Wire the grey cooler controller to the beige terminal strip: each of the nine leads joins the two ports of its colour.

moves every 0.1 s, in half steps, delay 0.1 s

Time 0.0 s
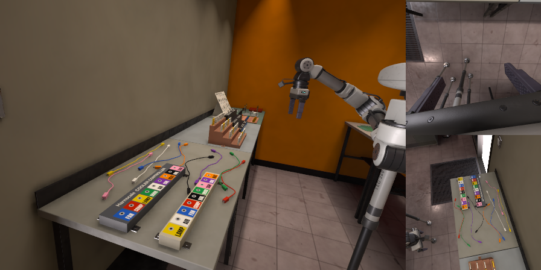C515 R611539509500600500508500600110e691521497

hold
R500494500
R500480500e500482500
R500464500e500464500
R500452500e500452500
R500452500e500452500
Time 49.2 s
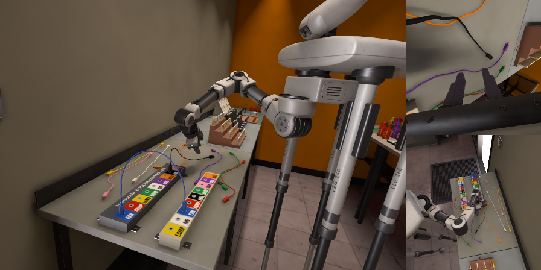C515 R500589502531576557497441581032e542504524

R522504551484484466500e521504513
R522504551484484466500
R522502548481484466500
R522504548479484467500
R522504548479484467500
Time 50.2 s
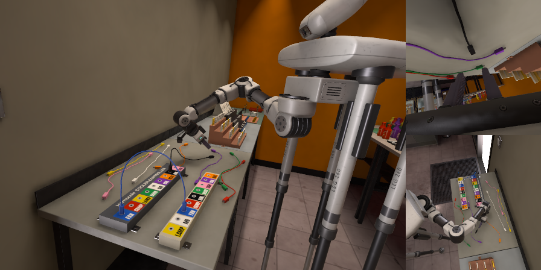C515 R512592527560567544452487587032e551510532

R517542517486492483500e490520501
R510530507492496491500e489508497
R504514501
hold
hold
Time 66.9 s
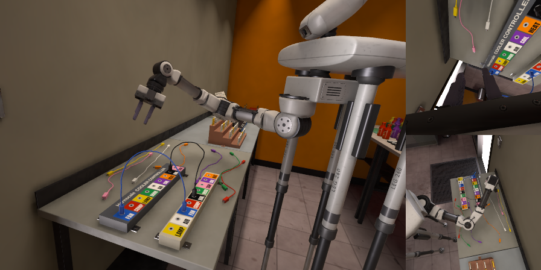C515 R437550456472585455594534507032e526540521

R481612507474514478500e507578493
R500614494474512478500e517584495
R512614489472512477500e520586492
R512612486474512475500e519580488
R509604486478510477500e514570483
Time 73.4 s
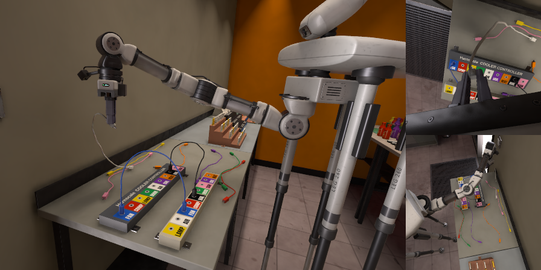C515 R428542418500600493481507598012e499516468

R538520505496460501500e513504557
R535530516493460501500e514508564
R529534522493460501500e516514560
R526536525490460501500e513526557
R522538526490460501500
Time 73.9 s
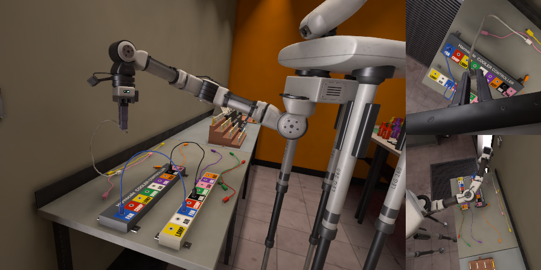C515 R437548421502599489448510585012e503516481

R521538527489460503500
R519538526489462503500
R518536527487462504500
R518536527486462503500
R516536529484462504500e519540543
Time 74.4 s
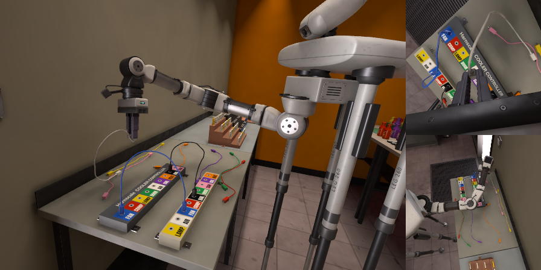C515 R442557427505598480422516560012e506525493

R516538529483462503500e518538539
R516538529482464504500
R518538527482464504500
R518540527480464505500
R518536524480464505500
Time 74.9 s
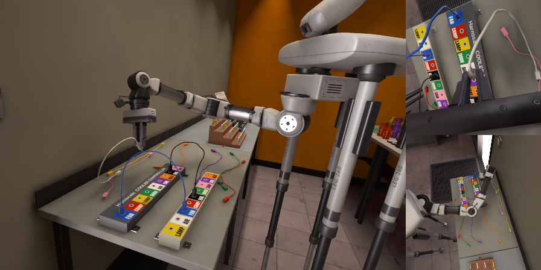C515 R446567434510594468407520529013e511537503

R518538522477466505500
R518540522477466505500
R518540519477468505500e522550520
R519540517477468508500e521546519
R521542510477468508500e521550513
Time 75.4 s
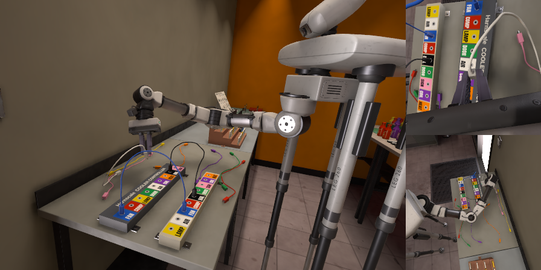C515 R451577440517587454402518497013e516550509

R521542505474468508500e520552506
R521544493474470508500e517554500
R520542486474470508500e514552495
R519540473474472508500e510550487
R519540468476476507500e509546486
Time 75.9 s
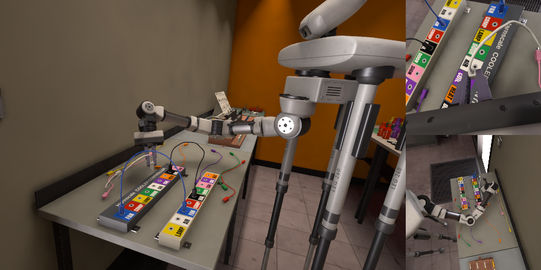C515 R456587439526577442406507467013e521563510

R518538466483484505500
R515532472493492504500
R509518483
R503506494500500500500
R500500500
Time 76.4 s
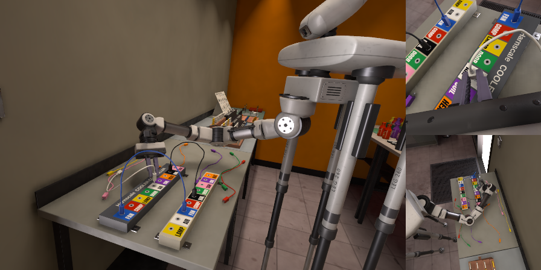C515 R460594432529572437409500458013e523571507

hold
hold
hold
hold
R497508500500500500490
R496514499
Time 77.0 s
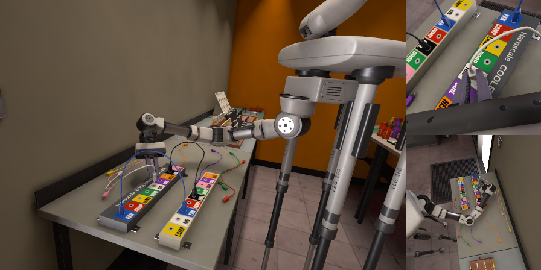C515 R460594432529572437409500458013e523571507

R497516497
R499512499
R500512500
R500512500
R500516500
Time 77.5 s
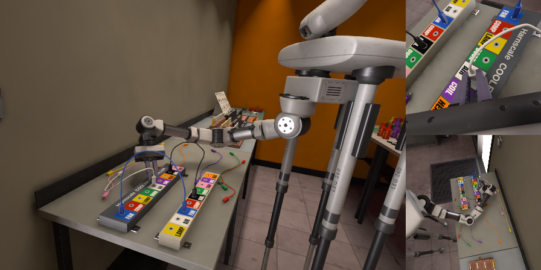C515 R459598432529572437409500458012e523573507

R500520500
R500528500503500500500
R500536500507500502500
R497540500
R497546500
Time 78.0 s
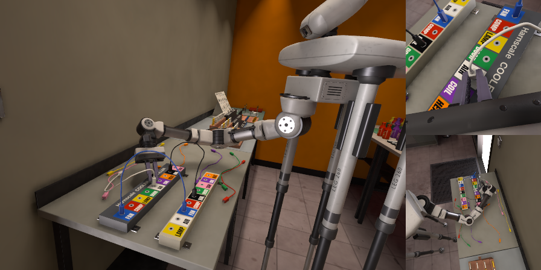C515 R459599432529571436409499458012e523574506

R497546500510500502500
R497536500510500502500
R499522499506500500500e501498504
R499508499504500499500e499492504
R499502499503500500500
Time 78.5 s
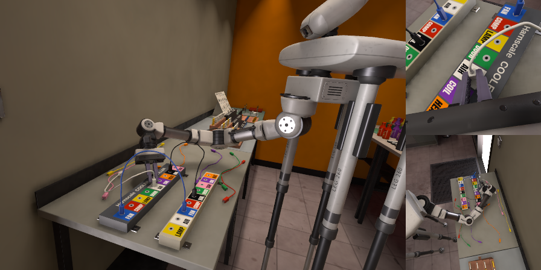C515 R459600432529571436410499457012e523574506

R499498499
hold
R497496500500502500500
hold
hold
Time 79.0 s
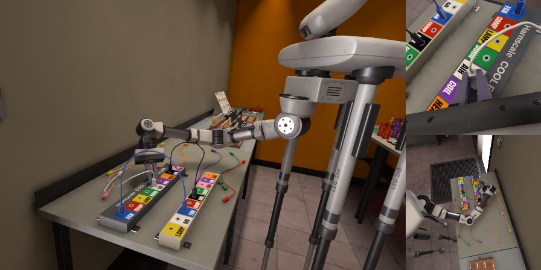C515 R459600432530572438410500457012e523574506

R499506499
R499512499499500501510
R499508499
R499502499500500500520
hold
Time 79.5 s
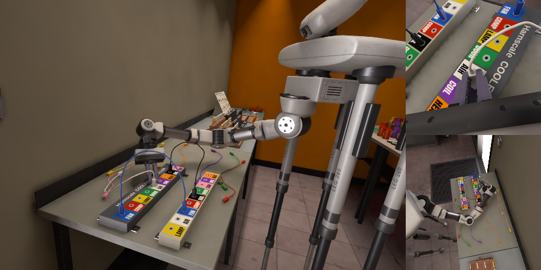C515 R459600432530572437410500457012e523574506

hold
R500500500
R499494504
R493478518
R485458534
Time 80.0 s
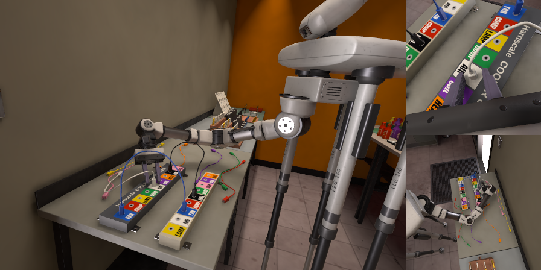C515 R459600432530572437410500457032e523574506

R478438549e488456514
R475424555e486444514
R475406552e483438511
R482394539e483426511
R491388514e484414512
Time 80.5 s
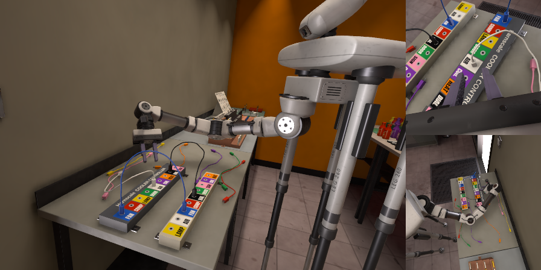C515 R453581444529572437409500458032e520563509

R500386492e486422505
R508392465e480440491
R511398445e476448481
R511412434e479456478
R513424435e481464477
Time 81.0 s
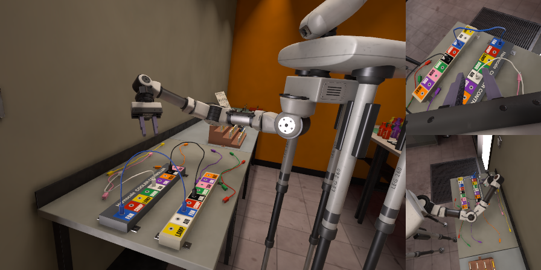C515 R454554438530572437409500458032e515545509

R511438442e481466477
R509450452
R505472473
R502488490
hold
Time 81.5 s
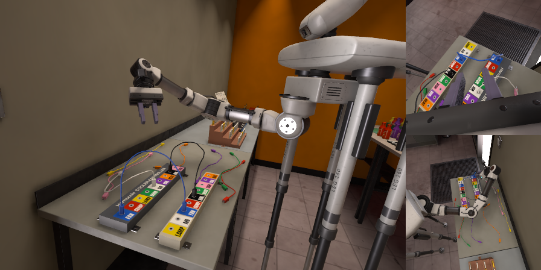C515 R456542427530572437409500458032e511537504

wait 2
B500501500
R500500500 B501503499
B503507498
B505511497
B506515496
